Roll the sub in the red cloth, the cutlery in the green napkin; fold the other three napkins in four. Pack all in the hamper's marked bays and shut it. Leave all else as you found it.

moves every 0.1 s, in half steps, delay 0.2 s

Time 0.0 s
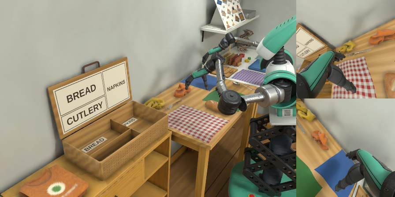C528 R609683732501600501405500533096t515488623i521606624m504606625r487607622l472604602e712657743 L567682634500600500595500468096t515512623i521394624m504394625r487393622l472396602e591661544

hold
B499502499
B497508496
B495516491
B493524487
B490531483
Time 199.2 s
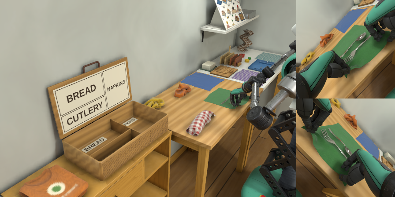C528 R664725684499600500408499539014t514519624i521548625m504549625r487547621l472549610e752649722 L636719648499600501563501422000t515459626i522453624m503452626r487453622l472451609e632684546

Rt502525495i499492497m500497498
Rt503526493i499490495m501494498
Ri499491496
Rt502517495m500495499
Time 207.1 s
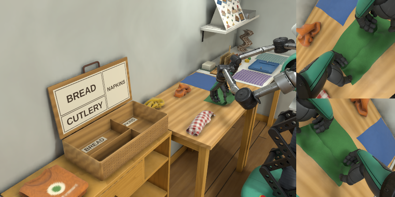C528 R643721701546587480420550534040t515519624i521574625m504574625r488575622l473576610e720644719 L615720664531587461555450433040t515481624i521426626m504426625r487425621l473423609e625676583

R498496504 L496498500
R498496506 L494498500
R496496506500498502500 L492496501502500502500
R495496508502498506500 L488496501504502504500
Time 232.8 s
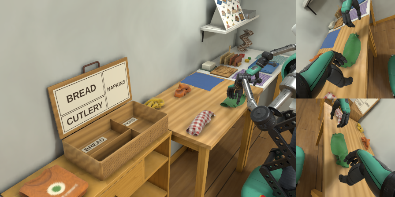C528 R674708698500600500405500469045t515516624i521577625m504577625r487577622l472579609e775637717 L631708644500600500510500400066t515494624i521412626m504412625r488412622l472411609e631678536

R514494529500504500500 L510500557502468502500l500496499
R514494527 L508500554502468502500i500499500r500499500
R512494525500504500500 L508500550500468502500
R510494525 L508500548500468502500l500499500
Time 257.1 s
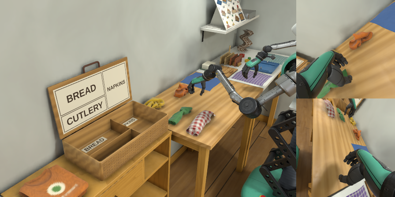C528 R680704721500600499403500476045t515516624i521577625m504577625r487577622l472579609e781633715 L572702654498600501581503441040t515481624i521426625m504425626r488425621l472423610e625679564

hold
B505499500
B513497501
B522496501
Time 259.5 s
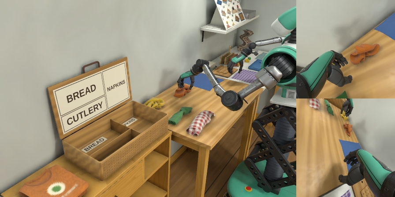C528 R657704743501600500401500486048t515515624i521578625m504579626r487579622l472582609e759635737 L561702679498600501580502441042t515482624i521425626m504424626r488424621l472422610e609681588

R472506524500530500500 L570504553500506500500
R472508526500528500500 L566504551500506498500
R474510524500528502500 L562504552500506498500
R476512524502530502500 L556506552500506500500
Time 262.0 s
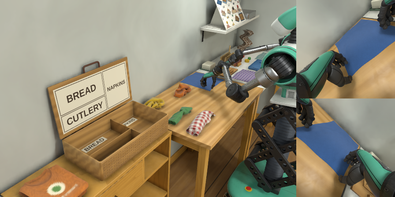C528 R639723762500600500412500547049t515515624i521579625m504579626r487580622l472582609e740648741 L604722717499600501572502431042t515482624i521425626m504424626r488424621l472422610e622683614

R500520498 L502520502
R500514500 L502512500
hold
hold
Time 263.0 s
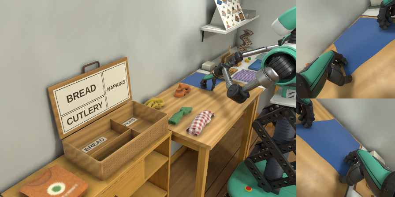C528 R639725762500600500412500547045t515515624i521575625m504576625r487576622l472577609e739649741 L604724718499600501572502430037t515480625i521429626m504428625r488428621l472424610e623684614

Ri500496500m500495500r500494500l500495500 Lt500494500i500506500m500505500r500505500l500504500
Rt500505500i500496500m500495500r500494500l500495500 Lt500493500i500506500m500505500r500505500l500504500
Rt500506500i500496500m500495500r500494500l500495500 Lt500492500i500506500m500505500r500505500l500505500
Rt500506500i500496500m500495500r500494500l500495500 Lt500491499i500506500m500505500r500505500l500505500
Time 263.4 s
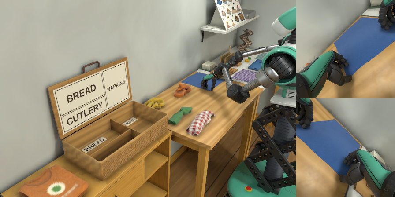C528 R639725762501600500412500547037t515517625i521570625m504570625r487568622l472570609e739649741 L604724717499600501572501430029t515479625i521436626m504434625r488434621l472429610e623684614

Rt500507500i500496500m500495500r500494499l500495500 Lt501490499i500506500m500505500r500505500l500506500
Rt500508500i500496500m500495500r500494499l500495500 Lt501491499i500506500m500505500r500505500l500506500
Rt500508499i500496500m500495500r500494500l500495500 Lt501492500i500506500m500506500r500505500l500506500
Rt500509499i500495500m500495500r500495500l500495500 Lt500493499i500507499m500506499r500505500l500506500
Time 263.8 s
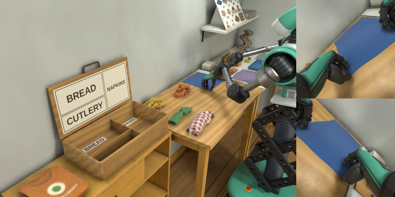C528 R639725762501600500412501547028t515521625i521564625m504562625r487559621l472563609e739649741 L604724717499600501572501430014t515472625i521444626m504441626r488442622l472437610e623684614

Rt500509499i500495500m500495500r500495500l501495500 Lt500492499i500507498m500506499r500505500l500506499
Ri500495500m500495500r500495500l501495500 Lt500491499m500505500r500505500l500506499
Rt500506500i500495500m500495500r500495500l500495500 Lm500504500r500505500l500506500
Rt500506500i500495500m500495500r500495500l500495500 Lt500493499m500505500r500505500
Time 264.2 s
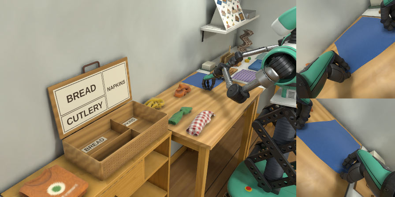C528 R639725762500600500412500547013t515529624i521558625m504556625r487553622l473556609e739649741 L604724718499600501572502430001t515466625i521452624m504449625r487448622l472445609e623684614

Rt500506500i500495500m500495500r500496500l500495500 Lt500492499l501505500
Rt501508500i500495500m500494500l500496500 Lt500492499
Rt501508499i500494499 Lt500496499i500498501m500502499
Rt500509499i500494498 Lt501488496i499503499m500504498
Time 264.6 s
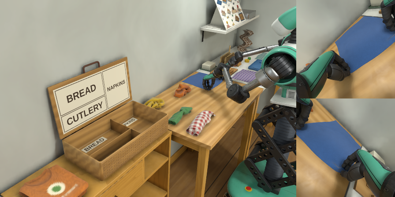C528 R639725762500600500412500547005t514532625i521553626m504551626r487548622l472551609e739649741 L604724718499600502572502430000t515463625i521452624m504451626r487453622l472450609e623684614

Rt500509499i500496499m500498499 Lt502480493i499508497m501507497
Rt501508498i500498499 Lt502476490i499511495m501508496
Rt501517495i499493498m500495498
Rt502525491i498488495m501493496
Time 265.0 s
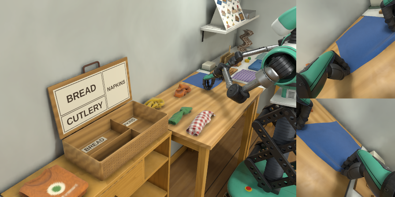C528 R639725762500600500412500547000t515534626i521550626m504549626r487547622l472549609e739649741 L604724718499600502572502430000t516458624i522451625m504452626r487453622l473452609e623684614

Rt503527490i498486495m501492496
hold
R502506502
R504506502t503527489
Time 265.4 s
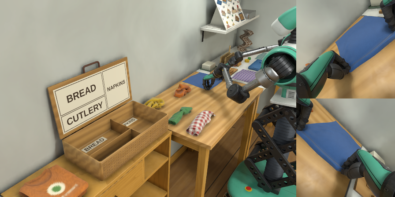C528 R639725762500600500412500547000t514535626i519549625m504548626r487547622l472549609e739649741 L604724718499600502572502430000t515456623i524451625m504454625r487453622l473452609e623684614

hold
R504506500
hold
R506506500
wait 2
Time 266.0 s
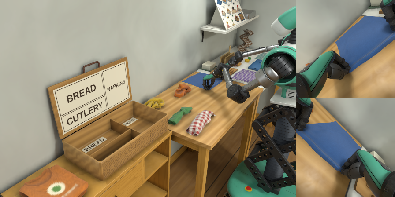C528 R639725762500600500412500547000t514535626i519549625m503549626r487547622l472549609e739649741 L604724718499600502572502430000t515456623i524451625m504454625r487453622l473452609e623684614

hold
R506506500
L500504496
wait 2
R506508500
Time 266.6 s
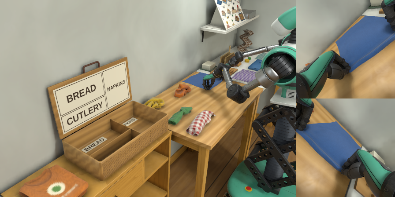C528 R639725761500600500412500547000t514535626i519549625m503549626r487547622l472549609e740649741 L604724718499600502572502430000t515455623i524451625m504454625r487453622l473452609e623684614

hold
hold
hold
R506496500 L500494498
R508484499 L502482496
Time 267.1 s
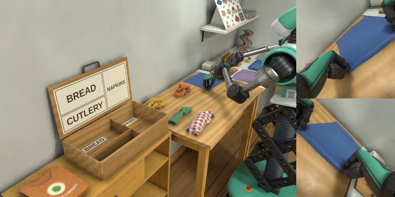C528 R640725761500600500412500547000t514535625i519549625m503549626r487547622l472549609e740649741 L604724718499600502572502430000t515455623i524451625m504454625r487453622l473452609e623684614

R506474500 L504474496
R504470498 L504472496
R502470496 L504472496
R502474498 L504474496
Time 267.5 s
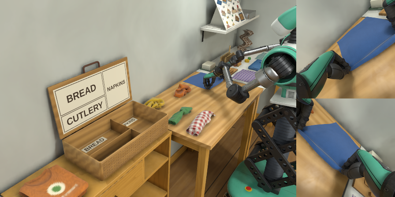C528 R641720761500600500412500547000t514535625i519548625m503549626r487547622l472549609e742647741 L605719717499600501572502431000t515455623i524451625m504455624r487453622l473452609e623684614

R502484500e504486502 L502484498
R502494500
L500498500
hold
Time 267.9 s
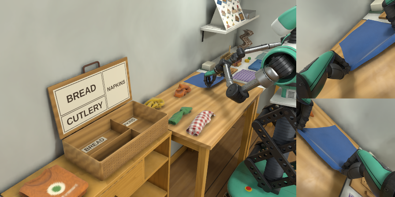C528 R641717761500600500412500547000t514535625i519548625m503549626r487547622l472549609e743645741 L605716716499600501572502431000t515455623i524451625m504455624r487453622l473452609e622683614

hold
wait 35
R504498498 L502498498
R515494487 L517494487
R530490476 L532490476e497510482
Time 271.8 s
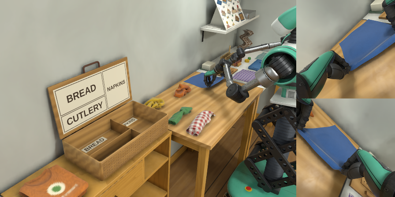C528 R642717760500600500412500547000t514535625i519548625m503549627r487547622l472549609e743645741 L606716716499600501572502431000t515455623i524451625m504455624r487453622l473452609e622683614

R538486471 L540488469
R538484471 L538484471498502500500
R534484473 L534484473
R532484476 L532484476
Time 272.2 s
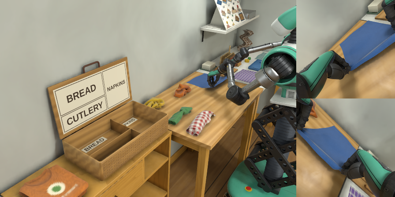C528 R648715755500600501412500547000t514535625i519548625m503549627r487547622l472549609e750642740 L613714711499600501572502430000t515455623i524451625m504455624r487453622l473452609e622686610

R530482478 L528482478
R526480478 L527480480
R525480480 L525480480
R523478482 L523480482
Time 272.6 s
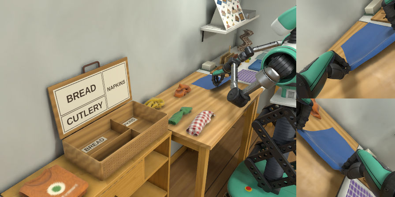C528 R655711750500600501412500547000t514535625i519548625m503549627r487547622l472549609e756638738 L619709706499600501572501430000t515455623i524451625m504455624r487453622l473452609e623687607

R521476484 L519476485
R519474485 L519474485
R517474487 L517472487
R517472487 L515472487
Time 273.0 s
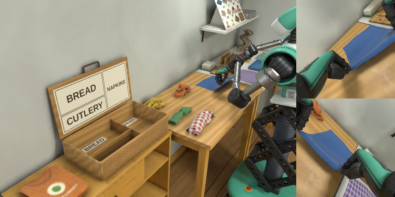C528 R658706747500600500412500547000t514535625i519548625m503549627r487547622l472549609e761634736 L623705703499600501572502430000t515455623i524451625m504455624r487453622l473452609e623688607

R515470489 L513470489
R511472491 L511470491
R506482494 L506480494
hold
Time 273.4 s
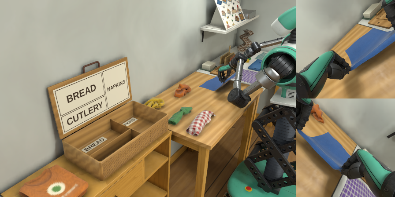C528 R662700744500600500412500547000t514535625i519548625m503549627r487547622l472549609e765631734 L626699700499600501572501430000t515455623i524451625m504455624r487453622l473452609e623688608

hold
R500500500
hold
hold
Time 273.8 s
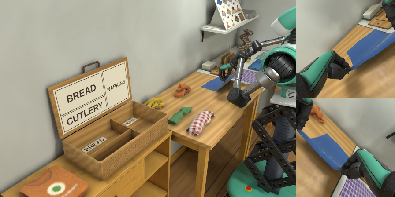C528 R662700744500600500412500547000t514535625i519548625m503549627r487547622l472549609e765631733 L626698700499600501572501430000t515455623i524451625m504455624r487453622l473452609e623687608

hold
L500500500
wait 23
R495500488 L501500484
R488500477 L500502468
R486500469 L497502460e489506465
R486502471 L497502460e489504465
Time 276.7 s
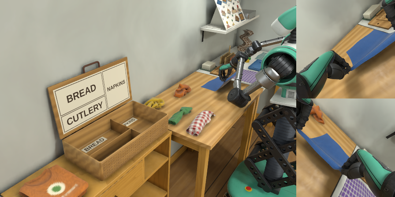C528 R661700743500600500412500547000t514536625i519548625m503549627r487547622l472549609e764632734 L626698698499600501572501430000t515455623i524451625m504455624r487453622l473452609e623688605

R486502471 L499502460e492506467
R488502473 L499502464
R493500482 L500502478
L499500492
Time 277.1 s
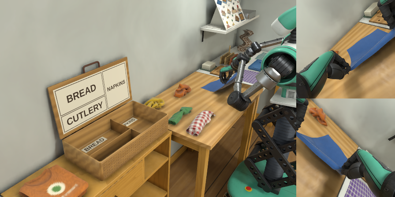C528 R658700736500600500412500547000t514536625i519548625m503549627r487547622l472549609e761634736 L626699690499600501572502430000t515455623i524451625m504455624r487453622l473452609e621690598

hold
hold
hold
hold
hold
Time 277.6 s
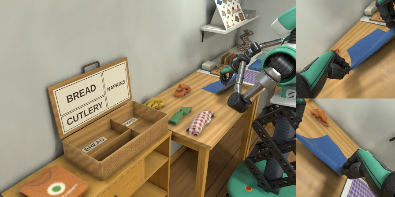C528 R657700735500600500412500547000t514536625i519548625m503549627r487547622l472549609e761634736 L626699688499600501572501430000t515455623i524451625m504455624r487453622l473452609e621690597

R493502509500504500500 L487500515500504500500
R487504517500506500500 L474502530500506500500
R484506521500508500500 L467506537500508500500
R486508521500508500500 L469510536500508500500
R486510523500510500500 L469510536502508500500
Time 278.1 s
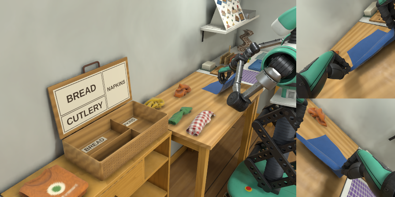C528 R655701738500600500414500551000t514536625i519548625m503549627r487547622l472549609e759636737 L621700694499600500568501427000t515455623i524451625m504455624r487453622l473452609e620688599

R486510521500508500500 L469510536502508500500
R484510521500508502500 L468512534502508500500
R482512523500508502500 L468512534502508500500
R482516523500508500500 L470516534500508500500
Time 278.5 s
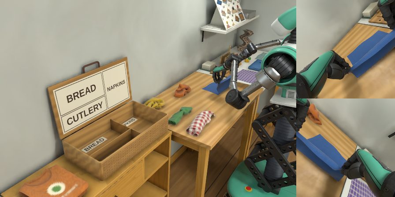C528 R652703742500600500417500556000t514536625i519548625m503549627r487547622l472549609e755638738 L615702701499600500564501424000t515455623i524451625m504455624r487453622l473452609e619686603

R482518523500506500500 L470518534500506500500
R482522525500506500500 L470522534502504500500
R482524527 L468524534502504502500
R482526527502504500500e476510506 L470526534502504502500
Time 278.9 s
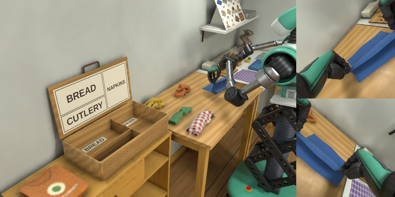C528 R648707748500600500420500560000t514536625i519548625m503549627r487547622l472549609e751641740 L609706708500600500561500421000t515455623i524451625m504455624r487453622l473452609e618684606

R482528525502506500500e476508506 L472528532502504500500
R484526523 L474528530502504500500
R485526519500504500500 L476524526500504500500
R489524517 L480522522
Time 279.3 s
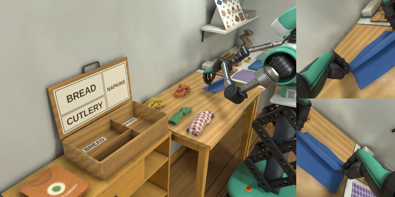C528 R645713753500600500422500562000t514536625i519548625m503549627r487547622l472549609e746644741 L603712715500600501558501419000t515455623i524451625m504455624r487453622l473452609e618682611

R489522515 L481522519
R491520513 L483522517502500502500
R493520511 L485520515
R495518508 L489518515
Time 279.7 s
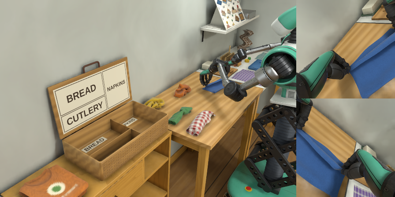C528 R642718757501600500422501563000t514536625i519548625m503549627r487547622l472549609e743646741 L599717719500600500557501418000t515455623i524451625m504455624r487453622l473452609e619680614

R495516508 L491516513
R496510504 L494512506
hold
hold
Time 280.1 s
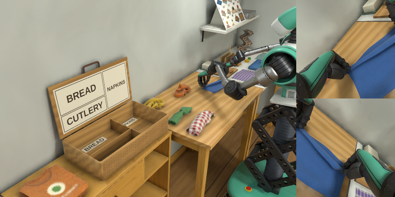C528 R641722758501600500422500563000t514536625i519548625m503549626r487547622l472549609e741648741 L597721722499600501557501418000t515455623i524451625m504455624r487453622l473452609e620680616

L500498498
hold
hold
hold
hold
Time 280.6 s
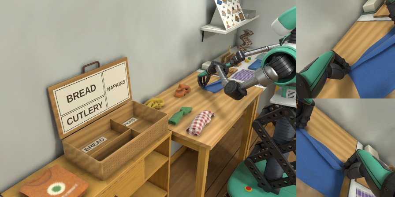C528 R641722758500600500422500563000t514536625i519548625m503549626r487547622l472549609e741648741 L597721722499600501557501418000t515455623i524451625m504455624r487453622l473452609e620680616

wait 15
R500500502t503525490i501490496m501493496r500501500l500501500 L500500500t502485493i496510496m500503498r500499500l499498500
R498502502t502513495i502502501m501502498r500508501l499506501 L498502502t501497497i497502498m500494500r499492501l498492501
R496502504t501497498i501513501m500515500r500519502l499515501 Lt500513501i498489500m500481502r500484501l498485501
R496500504t500489499i500519501m500517500r500518500l500522500 L496500504t500520502i500487500m499476504r500482501l500480500
R494500506t499484501i500518500m500513499r501511499l501516499 L496500504t501518502i500484501m500485501r501489499l501486499
R494500506t500490500i500510499m500508499r501506499l501507499 L496500504t500510501i499489500m500493499r500492499
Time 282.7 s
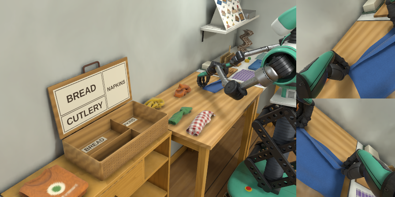C528 R641722759501600500422500563012t515533624i521559626m504561626r487564623l471564610e740648741 L596721722499600501557501418011t515466624i522441625m504438626r487438623l471436610e620679617

R492500507t500497500i500503499l501502500 L496500504l501497500
R492498507 L494498504
R493498509 L494498504
R491498509 L494500506
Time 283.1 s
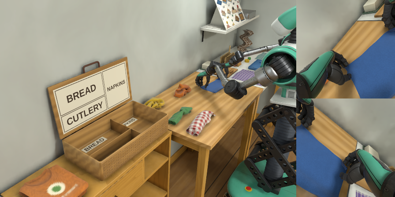C528 R639722760501600500422500563030t515524624i521569625m504569625r488569622l472572610e739649741 L595721723499600501557501418030t515476625i521431625m504431625r487430622l472428609e620679618

R491498511 L494500506
R489498513 L493498509
R487498513 L491496509
R485498513 L491494511
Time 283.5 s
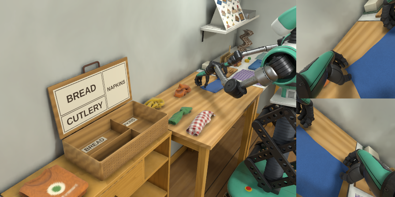C528 R638722762501600500422500563030t515524624i521569625m504569625r488569622l473572610e737649741 L594721724499600501557501418030t515476625i521430625m504431625r487430622l472428609e620678619

R485498515 L489496511
R485496517 L491496511
R489498511 L494496506
hold
